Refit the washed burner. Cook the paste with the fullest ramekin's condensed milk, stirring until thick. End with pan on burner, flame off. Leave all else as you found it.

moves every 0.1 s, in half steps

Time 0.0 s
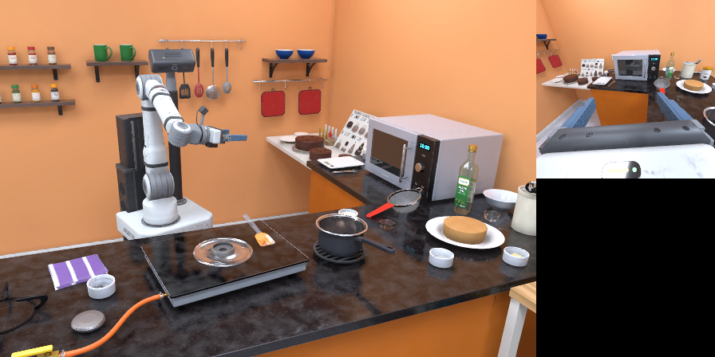C519 R472604658580514559560498420110e382566701

hold
R496504495493500500500
R492510486480498503500
R485516473466498505500
R479520461455498506500
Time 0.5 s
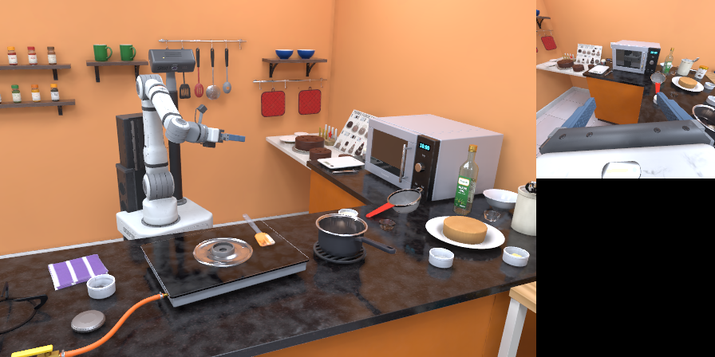C519 R470607654578527556561485422110e383566701

R472522451447494509500
R467522442444494512500
R463522433442492513500
R457520428442490513500
R451516424445490516500
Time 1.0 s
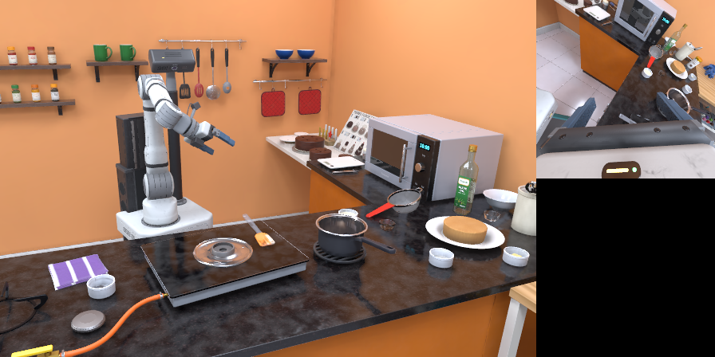C519 R459612636570560539570455444110e384566700

R447510418444490519500
R440504415444488522500
R435498409445488523500
R428492406447486526500
R423486405450486530500
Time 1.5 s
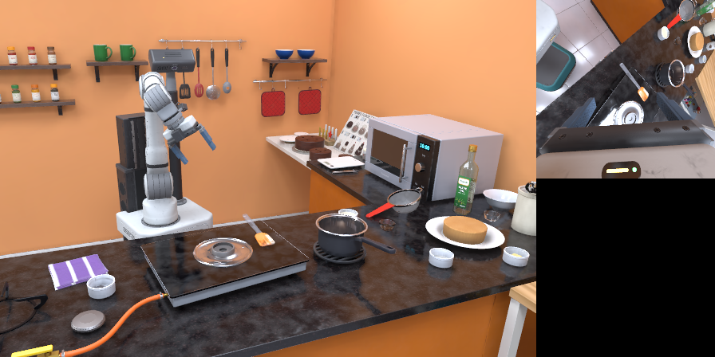C519 R441612612551586509585452479110e386566698

R420480405451486531500
R417472407452486533500
R415464411456486535500
R413458415462488536500
R416456420466488535500
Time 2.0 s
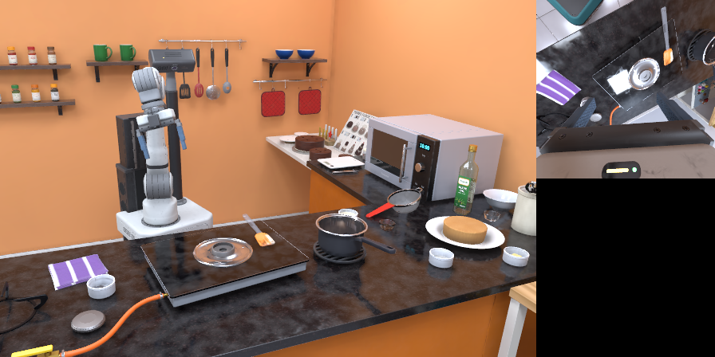C519 R418603588523595477597478506110e387566692

R422456431469490533500
R435460446474492529500
R450468460482494523500
R469480475488498514500
R487492489
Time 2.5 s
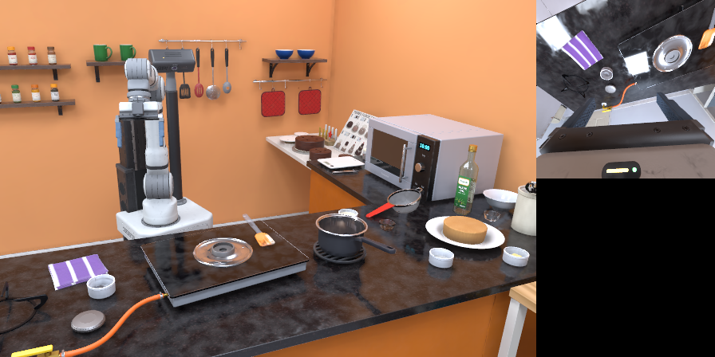C519 R404595576506592461599500515110e388566688

hold
hold
hold
hold
R498520484503500500500
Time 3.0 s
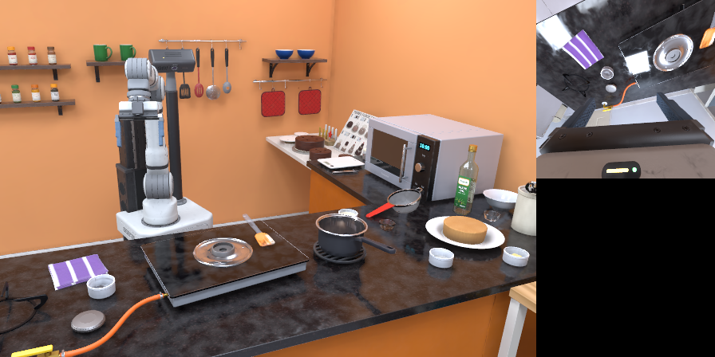C519 R404595576506592461599500514110e388566688

R495542466503502500500
R492562449503504500500
R489574441503506500500
R486582431503506500500
R484586425501506502500
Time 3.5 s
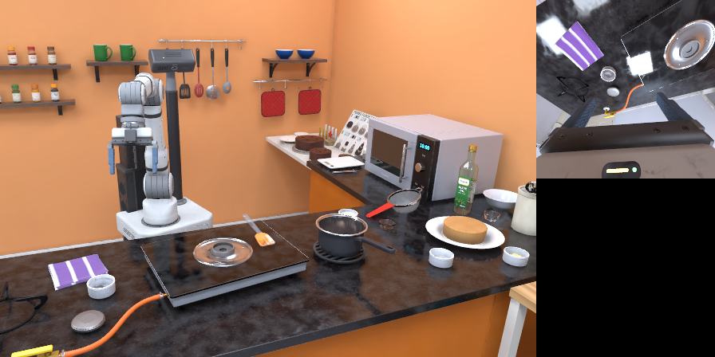C519 R401614560504593464599500510110e389567676

R483588423500506500500
R483586423497506500500
R482584419497506500500
R481580417496506501500
R480580415496506501500
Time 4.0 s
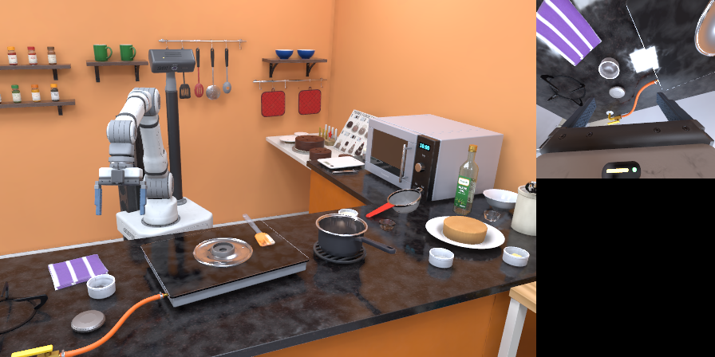C519 R396638539502593462600500504110e390573656

R479576414493506500500
R478574412490506500500
R476572411490506500500
R474570407487506499500
R474568407487504499500
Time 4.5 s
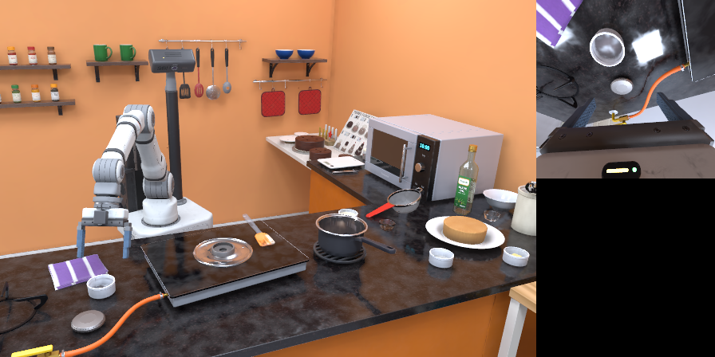C519 R390658514500589455600500499110e388585635

R477566418488504501500
R483562430490504500500
R493554450
R498542467
R500522483
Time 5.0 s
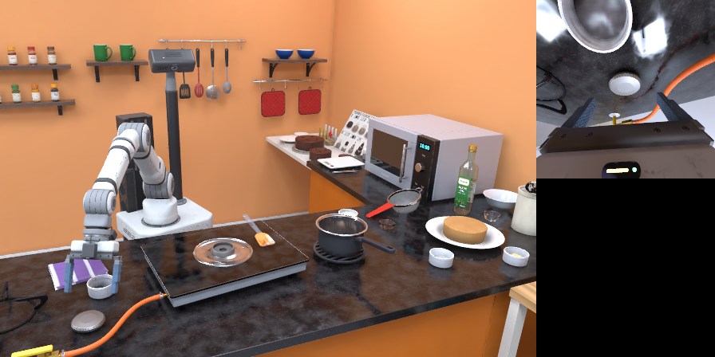C519 R387673500499587450600500497110e387597620

R499506496
R500498503
hold
R500502500500500500486
R500510493
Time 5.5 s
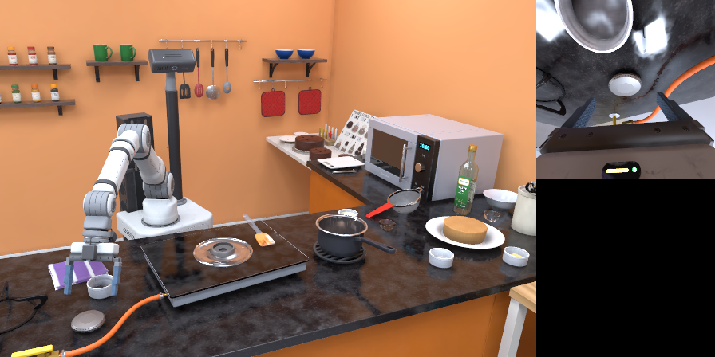C519 R387674500499587450600500497110e387598619

R499524486
R500538480
R499542476
R499542476
R499538478
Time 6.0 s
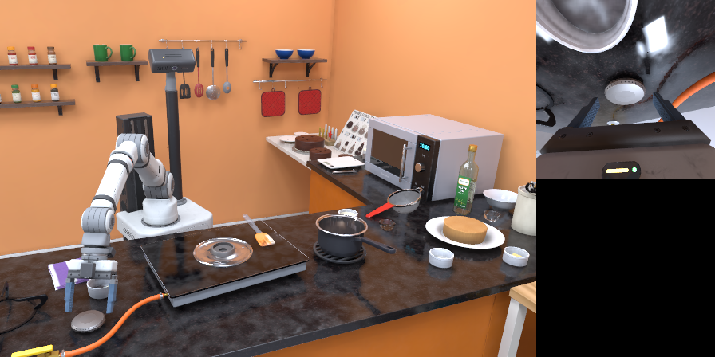C519 R387684494499587450600500497096e387605613

R500530483
R501520487
R500510493
hold
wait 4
R500502500
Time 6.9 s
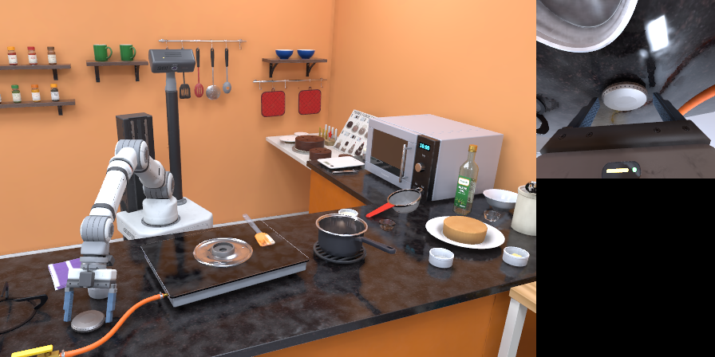C519 R387688491499587450600500497096e387609610

R500504500
R500506500
R500506500
R500506500
R500506500
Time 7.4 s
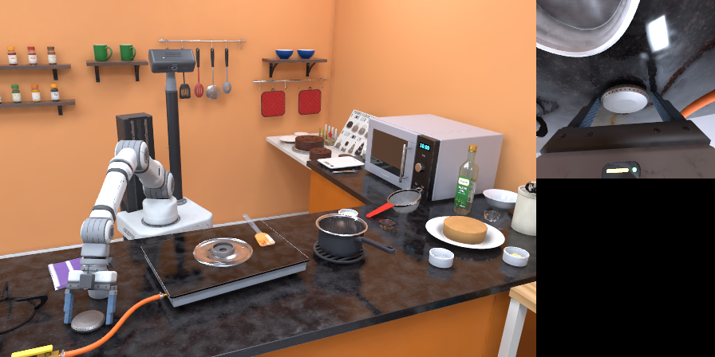C519 R387690491499587450600500497096e387610610

R500508500
R500500500
hold
hold
hold
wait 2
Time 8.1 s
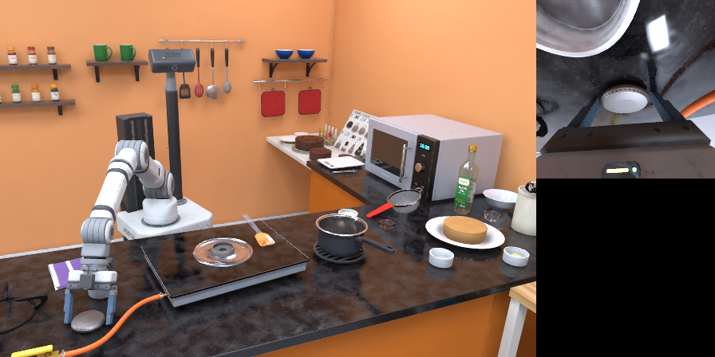C519 R387690491499587450600500497096e387610610

R500500500500500500493
hold
hold
R501500502500500500493
hold
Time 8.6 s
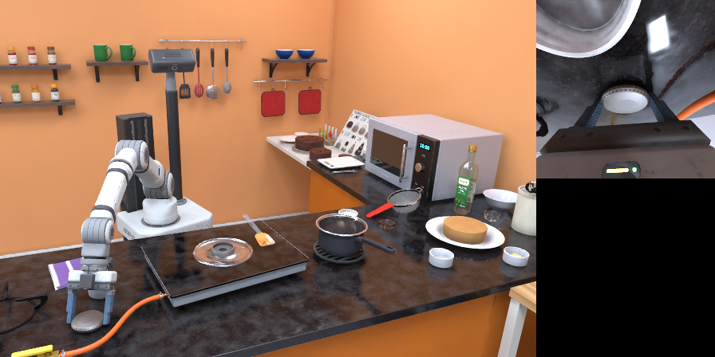C519 R387690492498587450600500497082e387610610

R500500500500500500493
hold
R500500500500500500493
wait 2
R500472500
R504442502
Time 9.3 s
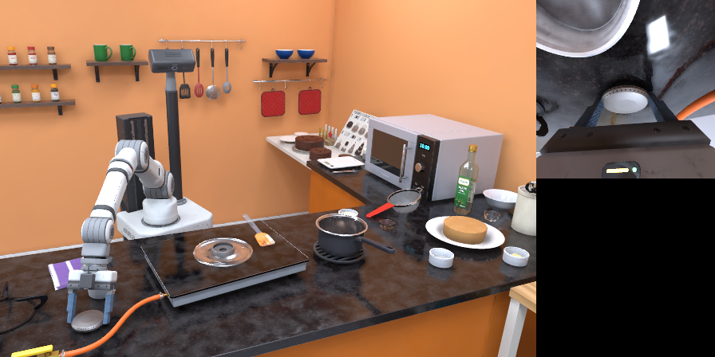C519 R387688491498587450600500497081e387609610

R518418511500496500500
R541416522500494500500
R572432537500490500500
R597458550500486500500
R607474558500484500500
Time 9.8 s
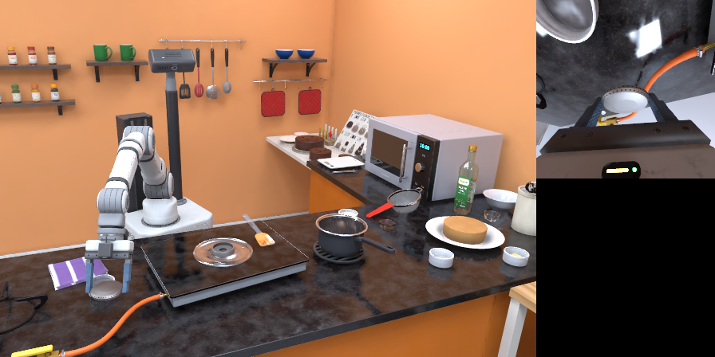C519 R401670499502587450600500504081e393598619

R606478563500484500500
R604480570500484500500
R602480574502482499500
R599480576502482499500
R594480580500482500500
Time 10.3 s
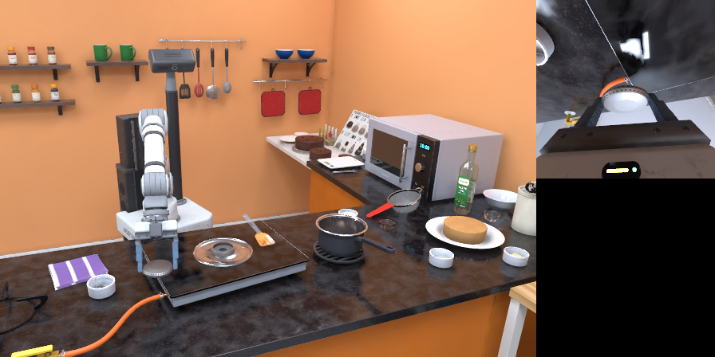C519 R430664518510587451598500520081e402587634

R590478585500482500500
R588478589502482499500
R583478593502482499500
R580478595500482500500
R575476599500482500500
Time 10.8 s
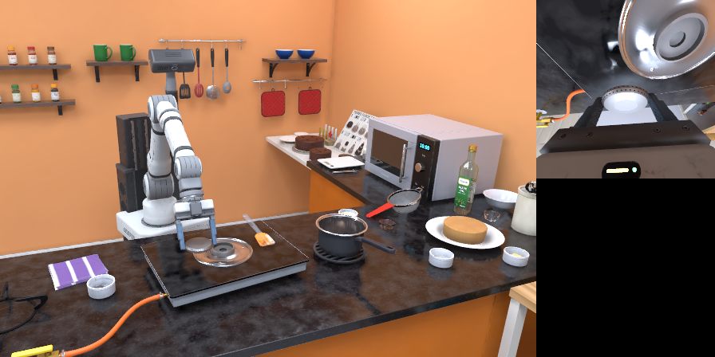C519 R453659542518587453593501536081e406577651

R570482598502482499500
R556506586502484499500
R540532568500488500500
R523548538500492500500
R509550513
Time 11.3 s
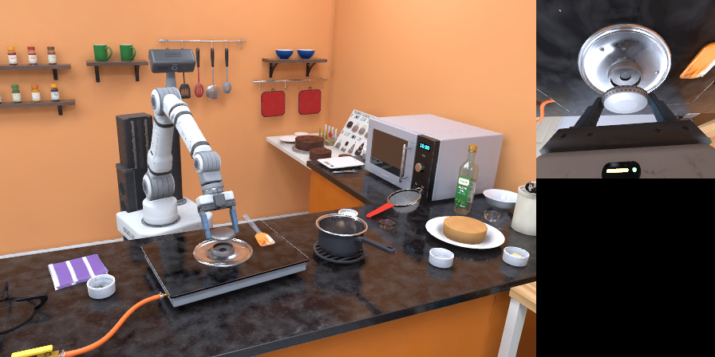C519 R467663562524586456588501548081e407573661

R500532500
hold
hold
hold
hold
hold
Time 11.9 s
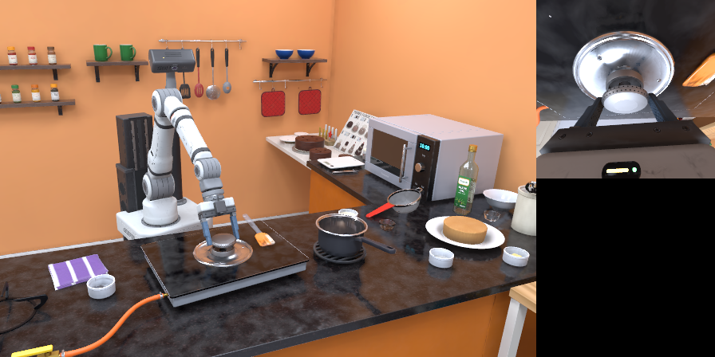C519 R467667563524587456588500548081e408574659

R498500501
R498502501
R497504502
R498506504
R498508504
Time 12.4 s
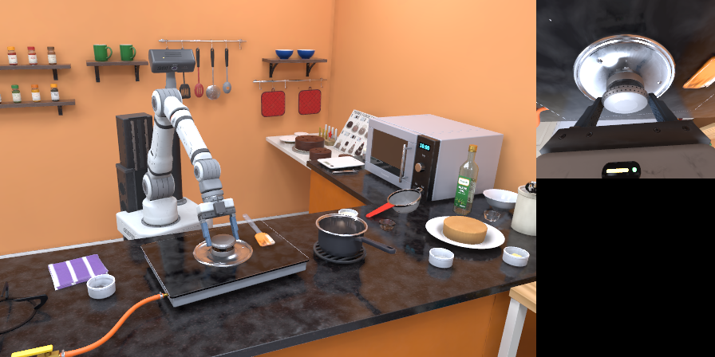C519 R466668563524586456588500548081e408574659

R500510503
R498510501
R500508500
R500508500
R500508500
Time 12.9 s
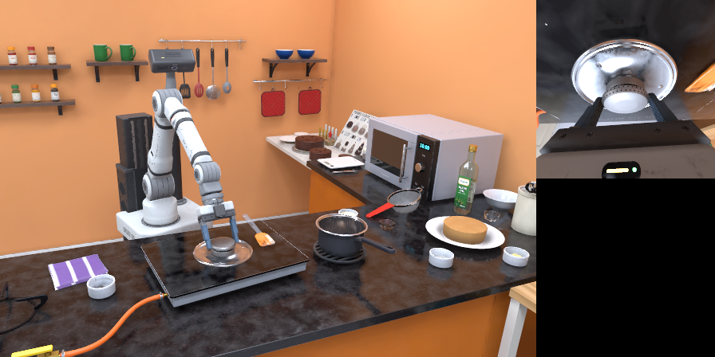C519 R466670563524586456588500548081e409574659

R500498500
hold
hold
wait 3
R498500501500500500513
hold
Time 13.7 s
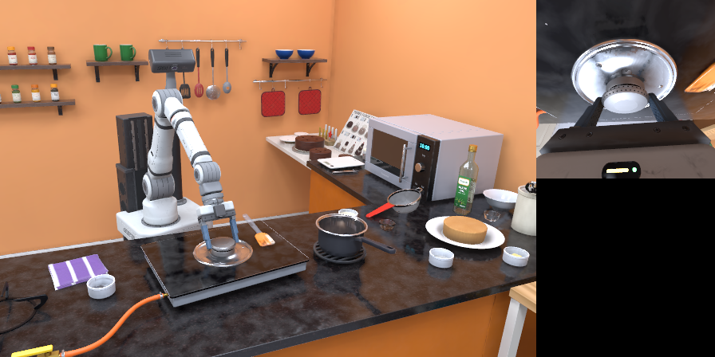C519 R466670563524587456588500548081e409574659

hold
hold
hold
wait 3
R496480511
R490460520
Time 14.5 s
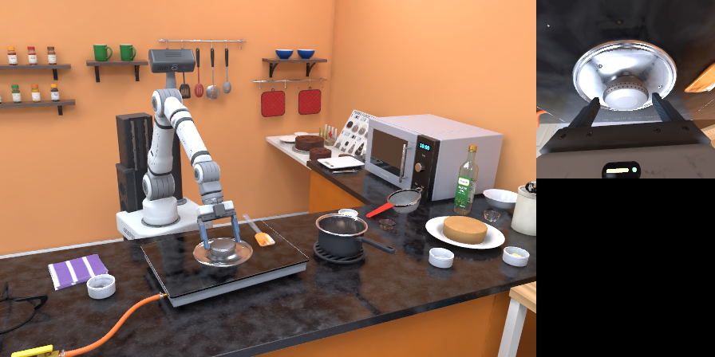C519 R466669564524587456588500548094e408574660

R485448526
R479454518
R458468494504504502500
R435482463505506504500
R416496440504506505500
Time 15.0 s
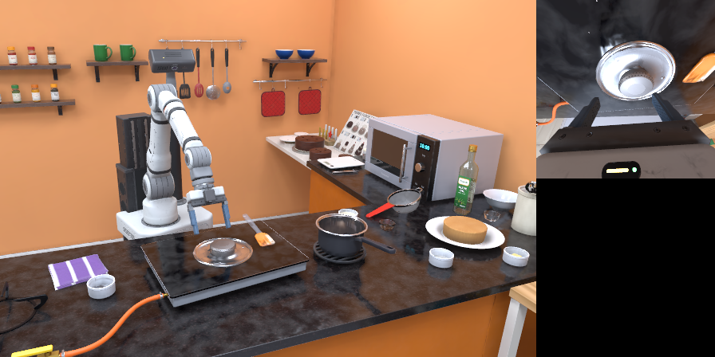C519 R456659564522588457589500546094e402571665

R406506430505506506500
R398510429506508505500
R395510431505508504500
R392508438504506502500
R392506441504506502500
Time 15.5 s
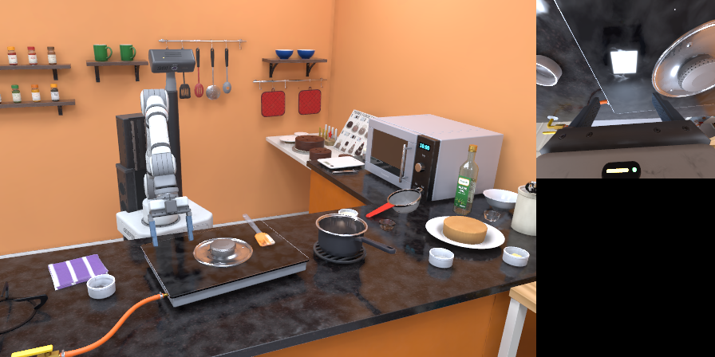C519 R429661546517590461591501541094e397574654

R390506445504506502500
R386506450503504500500
R385502455502504499500
R383502459
R383504462500504500500
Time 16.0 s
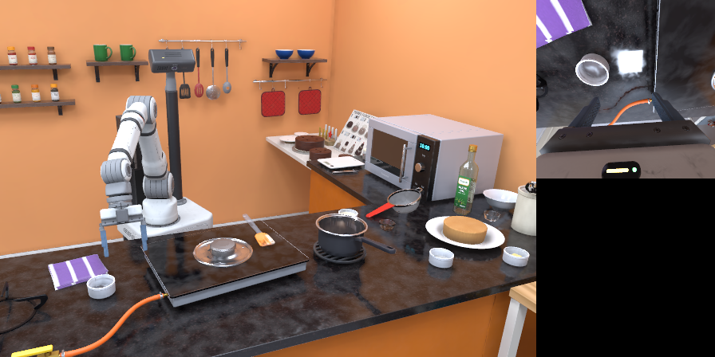C519 R398662532516591463593499538094e387579643

R381502466
R380500472499504498500
R379500477
R379500480496502498500
R378500486496502498500
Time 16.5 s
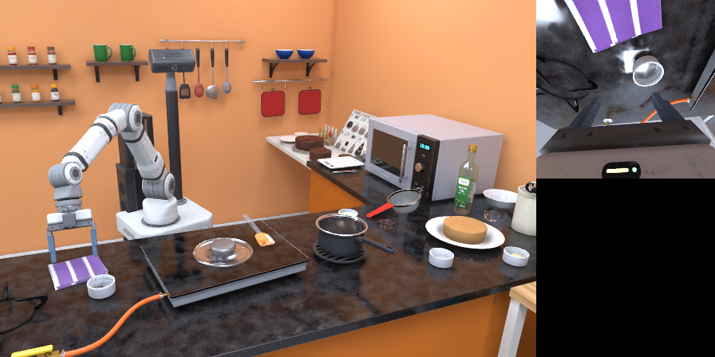C519 R365662525517591461594498535094e374584636

R377498491494502499500
R378496493494502499500
R377496499494502499500
R378498500493502500500
R392506498491500502500
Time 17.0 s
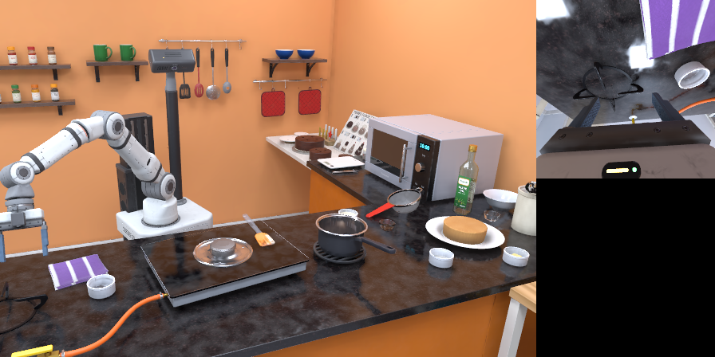C519 R331662524518588456594498534094e359591633

R411520494493500500500
R452536486
R489542478
R505528484
R504510495498500501500
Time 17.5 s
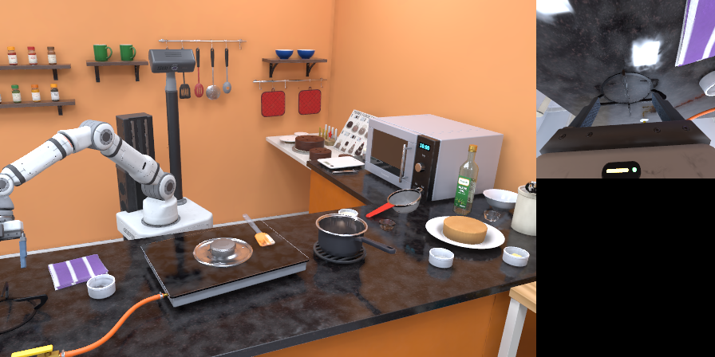C519 R320670520518587454594499534094e352598628

hold
hold
hold
R500498500
R500506497500500500460
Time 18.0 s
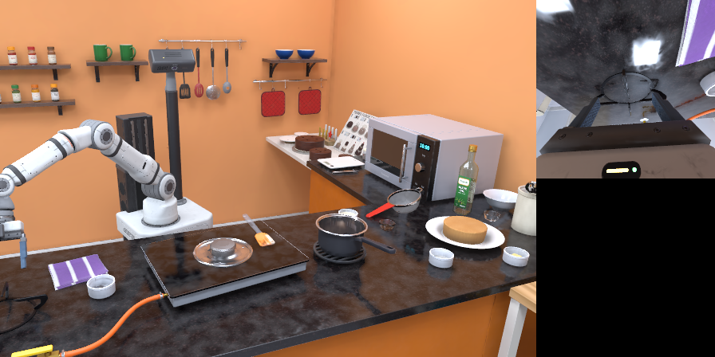C519 R320670520517586453594500534094e352598628

R505518494500500500460
R509532488500500500460
R511542484500500500460
R510548480500500500460
R509542478500500500460
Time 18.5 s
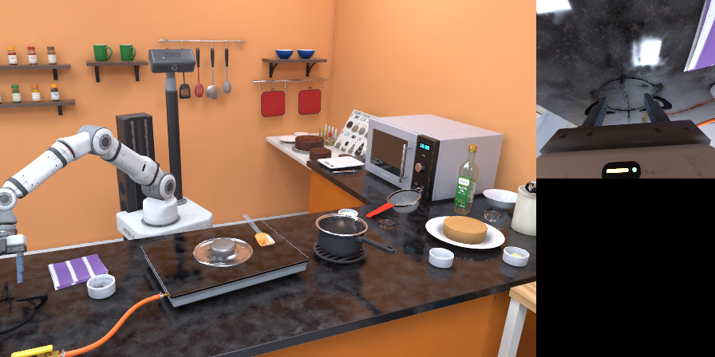C519 R322680516517587453594500534060e352601625

R507534482500500500464
R505526486
R503516490
hold
R500500500
hold
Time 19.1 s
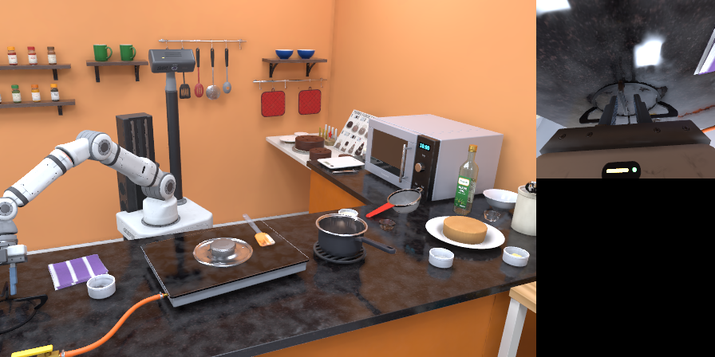C519 R323685514517587453594500534028e352605621

hold
R500500500500500500472
hold
hold
hold
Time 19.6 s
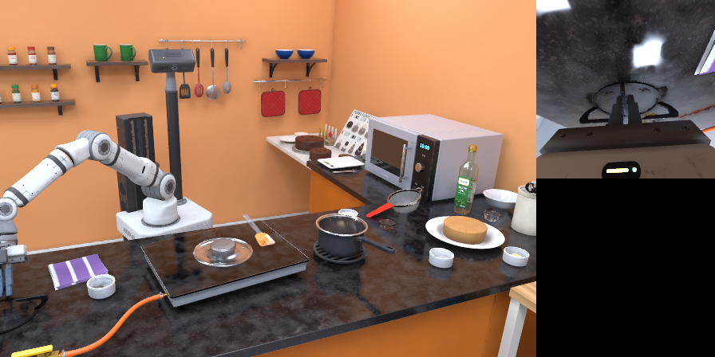C519 R323685513517587453594500534006e352605621

hold
hold
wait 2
R500470500
R503440500
R520412500498498501500
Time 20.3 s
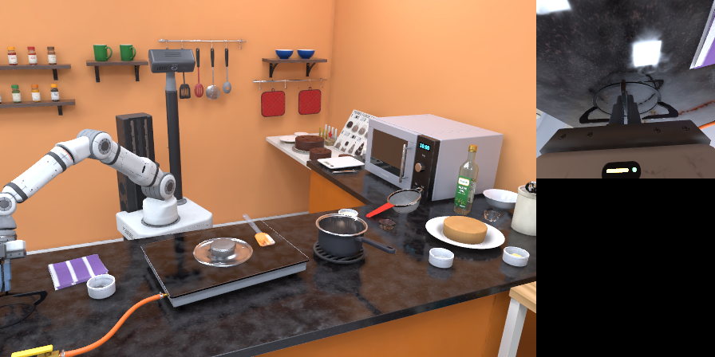C519 R323679513517587454594500534005e353604622

R543406501497496500500
R578426502499494498500
R610454504500490500500
R625476507500490500500
R627484511499490498500
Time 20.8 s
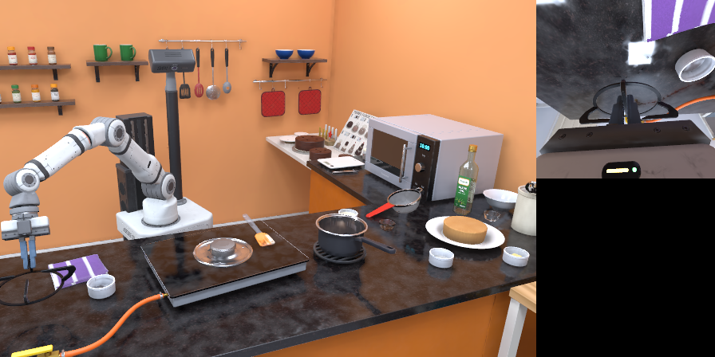C519 R346663514520587455592500540005e364593628

R625486517499488498500
R627488523499488498500
R626488529499488498500
R624486533499488498500
R621486540499488498500
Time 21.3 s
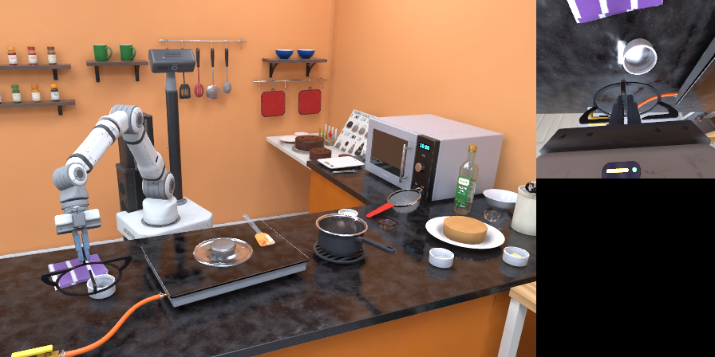C519 R380660521525587457587500550005e379584636

R620486545500488500500
R617484551500488500500
R615484555499488498500
R612486561499488498500
R609486566499488498500
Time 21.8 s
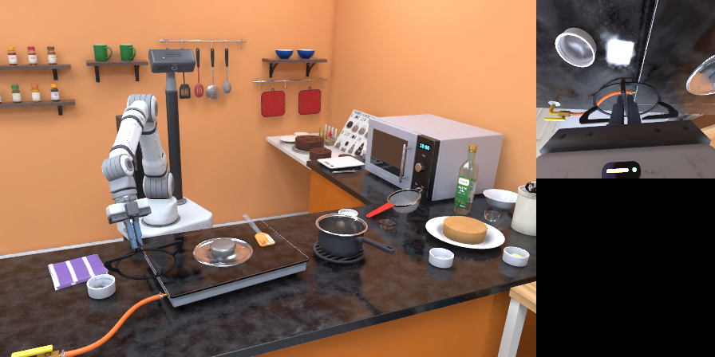C519 R413657535529587460581500559005e390577648

R605486572500486497500
R603484576500486497500
R599484581500488500500
R594484587500488500500
R589484591499486498500
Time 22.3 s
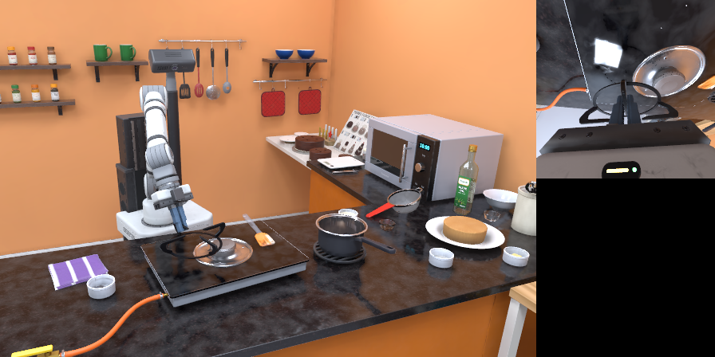C519 R440653556533587464573500568005e396571663

R582492591500486497500
R564522577500488497500
R543552555499492498500
R521562529
R507556510
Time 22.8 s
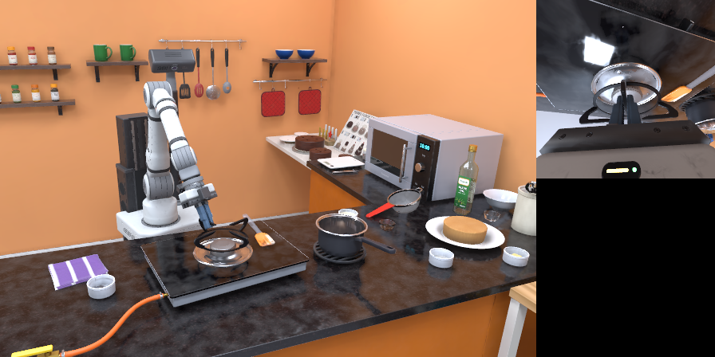C519 R456661574537587466567500574005e398569670

R498532501
R497510500
hold
hold
hold
R500500500
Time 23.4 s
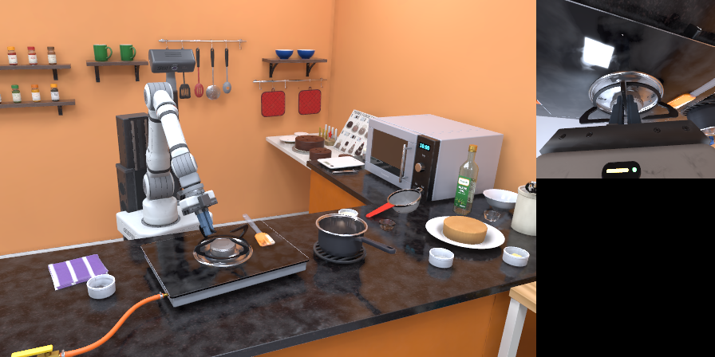C519 R455666574537587467567500574005e399570668

R500502500
R500506500
R500508500
R500508500
R500508500
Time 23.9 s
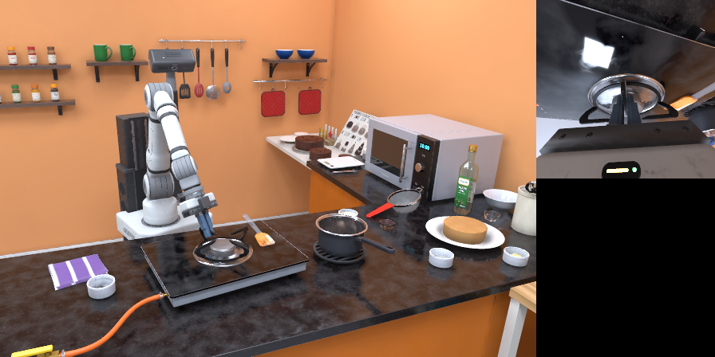C519 R455668574537587467567500574005e399570667

R500506500
R500506500
R500508500
R500508500
R500508500
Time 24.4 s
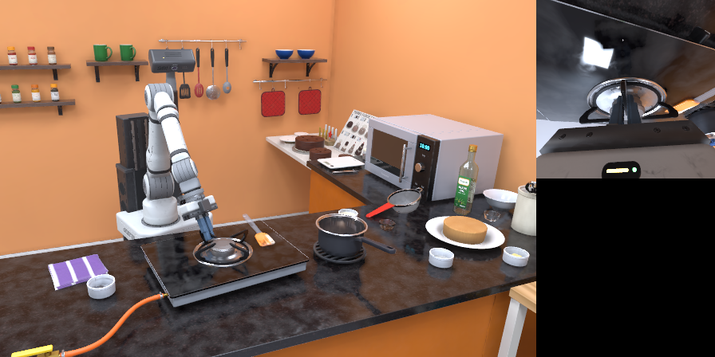C519 R455670574537587466567500574005e400570666

R500498500
hold
R500498500
hold
hold
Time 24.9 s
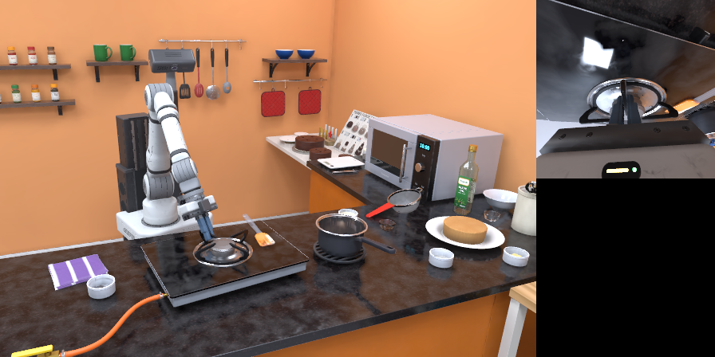C519 R455670574537587467567500574005e400570666

hold
R500500500500500500519
hold
hold
hold
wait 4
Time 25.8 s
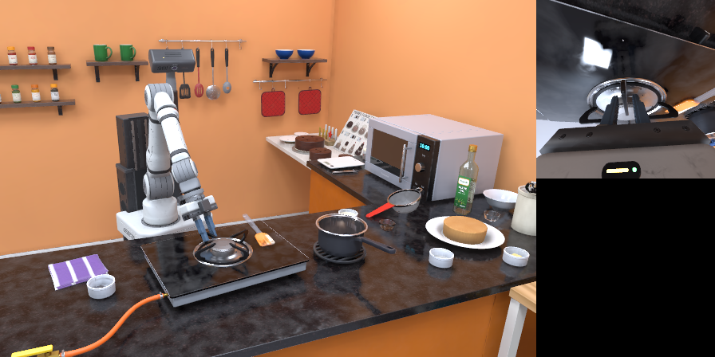C519 R455670574537587467567500574024e400570666

R493480508
R483462515
R479454518
R479454518
R473454517500502500500
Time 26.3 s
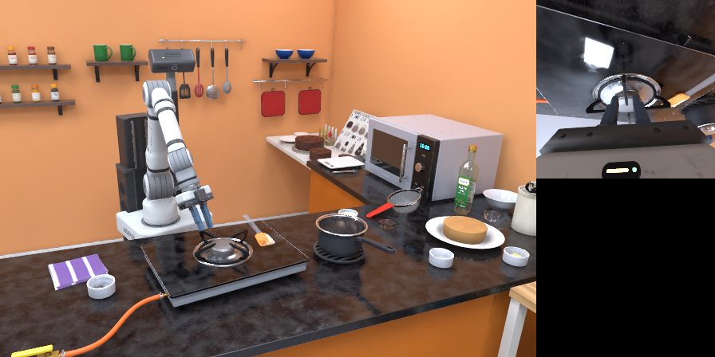C519 R452661577537587467567500574024e396568674

R459454518503510500500
R432458513503524500500
R409464508504536502500
R392466508503546500500
R387466509501550502500
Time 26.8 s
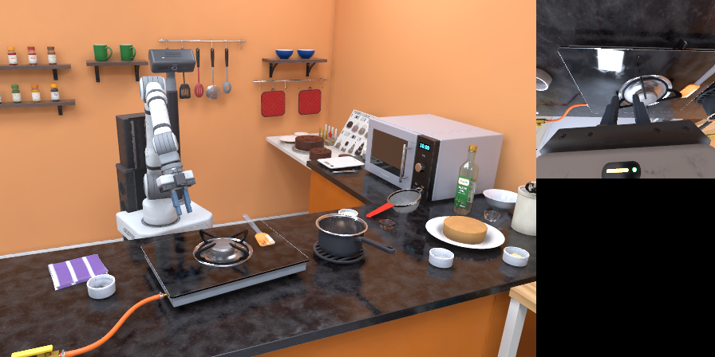C519 R431650580528587460584499555024e389566688

R392466512498550501500
R404468511498546501500
R426474510498536501500
R446480508497526500500
R471488504497516500500
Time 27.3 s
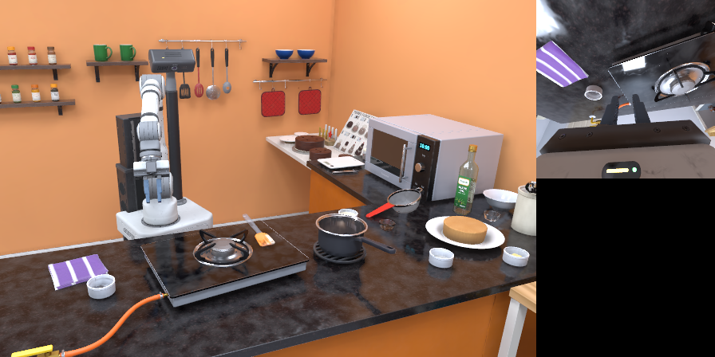C519 R409642583511587451598499521024e386566701

hold
R499500498
hold
hold
B500500504
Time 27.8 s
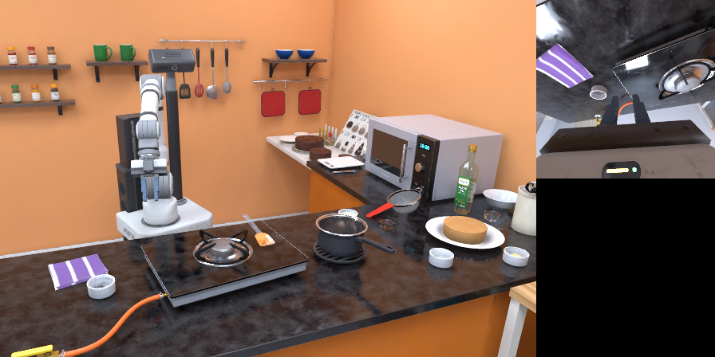C519 R407642583510586451598500518024e386566701

B500500511
B499500522
R503500500 B499500533
B499500544
B499500554
